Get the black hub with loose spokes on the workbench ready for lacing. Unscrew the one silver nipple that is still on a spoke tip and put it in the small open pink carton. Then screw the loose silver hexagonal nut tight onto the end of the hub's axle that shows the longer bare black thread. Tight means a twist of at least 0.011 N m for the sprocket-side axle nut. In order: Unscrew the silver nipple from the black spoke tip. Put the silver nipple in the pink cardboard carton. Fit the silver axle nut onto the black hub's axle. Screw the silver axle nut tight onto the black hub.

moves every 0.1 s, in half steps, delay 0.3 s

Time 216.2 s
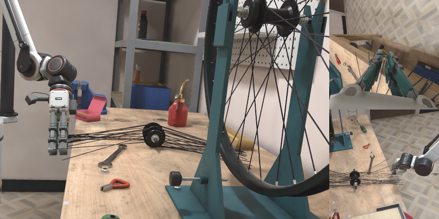C509 R432572487516581443490559580013e355436552

R501496494589480524500
R501498494589480524500
R501498496577482522500
R498496498556486517500
R496496501533492509487
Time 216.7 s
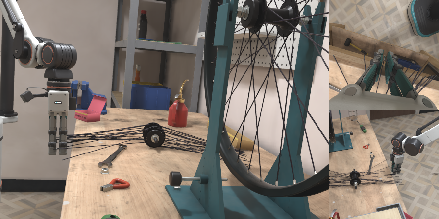C509 R432572487503600504471497596013e357439540

hold
R498498502503500503500
hold
R500500500500500500500
R500498500
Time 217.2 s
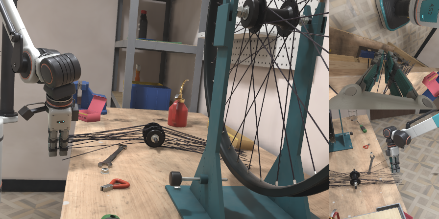C509 R432572486488588546465453581005e368451523

R500498502487504495500
R500498502463508490500
R497496505440512482500
R497496505421518476500
R497498505412520474500
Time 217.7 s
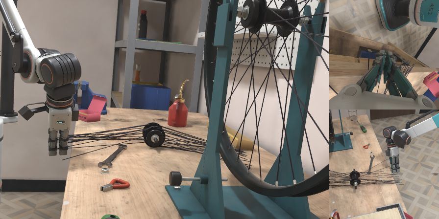C509 R432572486489589543466456583005e368450524

R497498505408520473500
R497496503417516475500
R497496503439512480500
R498498502462508487510
R498498502483504494507
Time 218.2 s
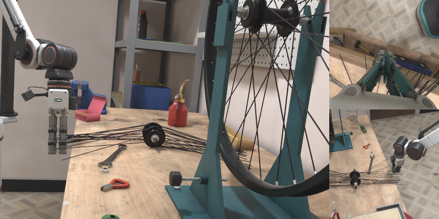C509 R431572487510596472480529593005e352436548

hold
R496496499
R498498500517496506500
R498498498544490514500
R499498496567486519500
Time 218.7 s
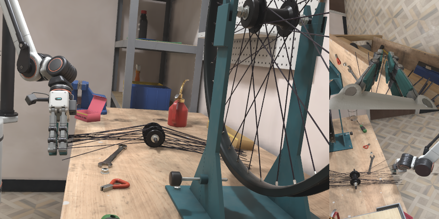C509 R431572487516580443490559580013e355436552

R501498496581482522500
R501496496587480524500
R501496496589480524500
R499496496577482522500
R498498498558486515500
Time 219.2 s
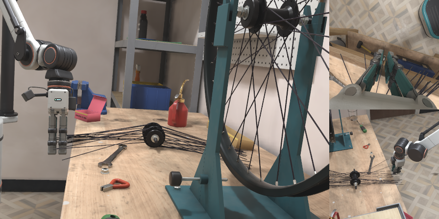C509 R431572487507599486476515596013e354437545

R498498502535492510500
hold
hold
hold
hold
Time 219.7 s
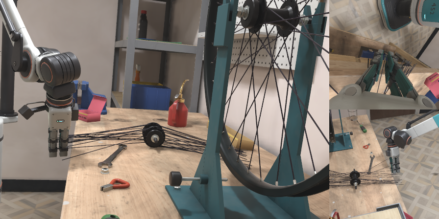C509 R432572486488588545465454582013e368450524

R500498500502500500487
hold
hold
hold
R498496500487502495500
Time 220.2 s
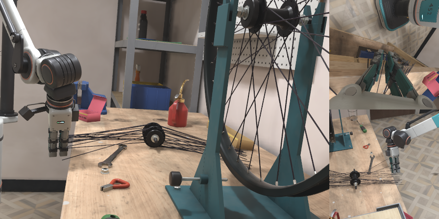C509 R432572486487588546466452581013e369451523

R498496500463508490500
R495496505440514482500
R494496507421516476500
R495496505412518474500
R497496503408520473500
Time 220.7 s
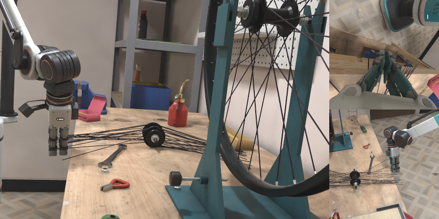C509 R432572486492593536467464587005e365447528

R499496504419518476500
R499496504439512480500
R500498502462508487510
R498498502483504494507
hold
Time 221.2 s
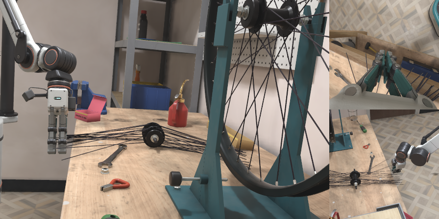C509 R431572487513590459483543589005e352435550

R496496499
hold
R498498500
R498500500515496505500
R498500498544490514500
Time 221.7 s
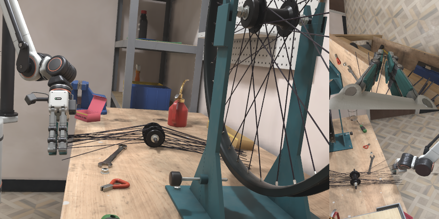C509 R431572487516580443490559580013e355436552

R499498496567486519500
R501496496581482522500
R501496496589480524500
R501496496590480527500
R501496496577482522500
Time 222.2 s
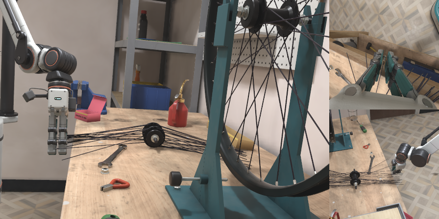C509 R431572487511595470480532593013e352436548

R498496498556486515500
R496496501533492509487
R498498502513498505500
hold
hold
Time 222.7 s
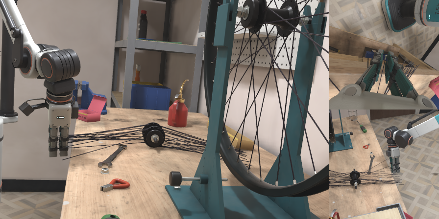C509 R432572486490591541465458584013e367449525

hold
hold
R500498502489502495500
R498496502465508490500
R497496503440514482500
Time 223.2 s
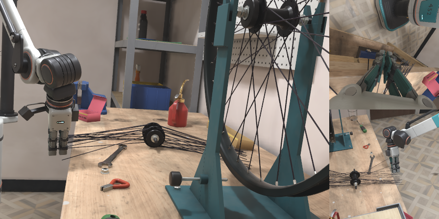C509 R432572486487588546466452581005e369451523

R497496505421516476500
R497496505410518473500
R497498505408520473500
R497498505420518474500
R497496503439512480500
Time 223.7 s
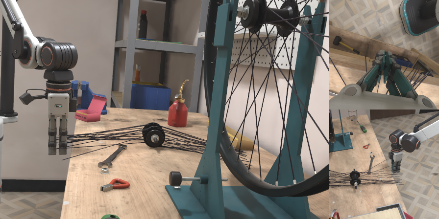C509 R432572486501600508470493595005e358440538

R498496502462508487510
R500496502483504494507
R498498500496500499500
R496498499
hold
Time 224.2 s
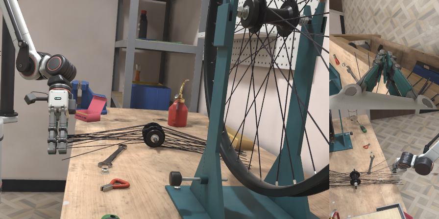C509 R431572487516581444490558581005e355436551

hold
R498498500516496504500
R500498498542490514500
R499498496567486521500
R499498496583482523500
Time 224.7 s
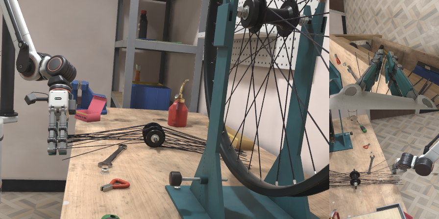C509 R431572487516582445488557581013e355436552

R501496496589480524500
R501496496588480526500
R501498496577482522500
R498498498556488515500
R496496501533494509487
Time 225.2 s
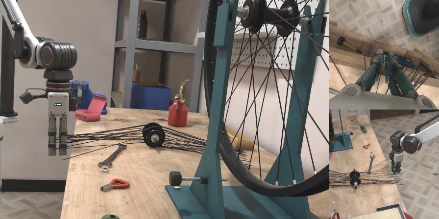C509 R432572487500599512469488595013e357439540

R498496502513496505500
hold
hold
hold
hold
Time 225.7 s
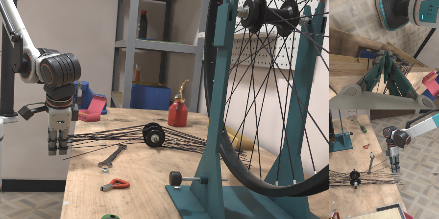C509 R432572486487588546465453581005e368451523

R500498502489504495500
R498498502465508490500
R497496505440514482500
R496496507421518476500
R497498505412520474500
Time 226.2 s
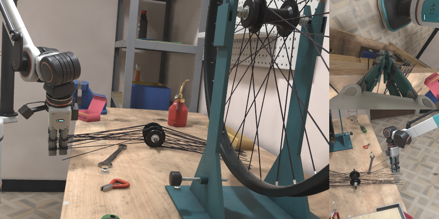C509 R432572486489589543465455583005e368450524

R497498503408520473500
R497498503419516476500
R497498503439512480500
R500496502462508487510
R500496502483502494507
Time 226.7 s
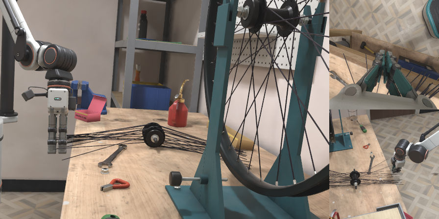C509 R431572487512593465481536591005e352436548

hold
hold
hold
hold
hold
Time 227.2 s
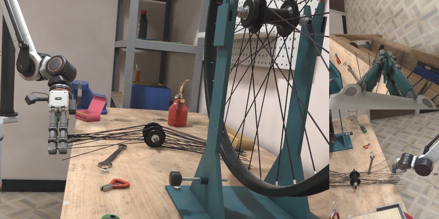C509 R431572487517581443489559580005e355436552

hold
R496498499515498505500
R498498498542492514500
R499498496567486519500
R501498496583482523500
R501496496589480524500
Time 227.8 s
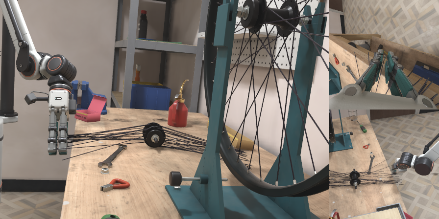C509 R431572487515584447487555583013e354436551

R501496496589480524500
R499498496577482522500
R498498498556486517500
R498498500533492509500
R498498502513498505500
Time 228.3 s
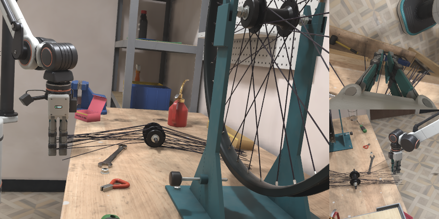C509 R432572487497598520468480593013e361442534

hold
R500498502500500500500
hold
R500498500500500500487
hold
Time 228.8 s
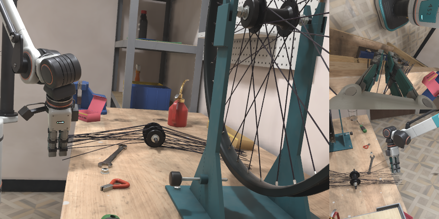C509 R431572486487588546466452581013e369451523

hold
hold
hold
hold
R498496502487502495500
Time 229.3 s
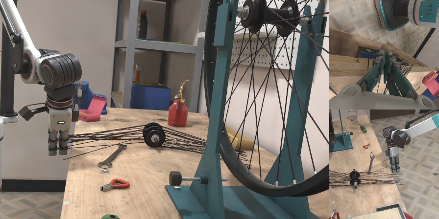C509 R432572486487588546465452581005e369451523

R498496502464508488500
R497496505441514480500
R496496507421518476500
R495496505412520474500
R495498505410520473500
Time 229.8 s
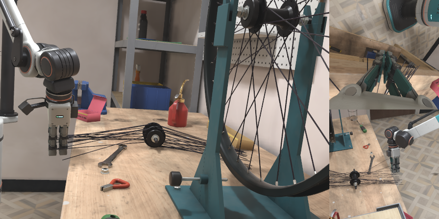C509 R432572486494595530467470589005e365447528

R497498503419518476500
R499496504437512480500
R500496502462508487510
R498496500485504495507
R498498500496500499500
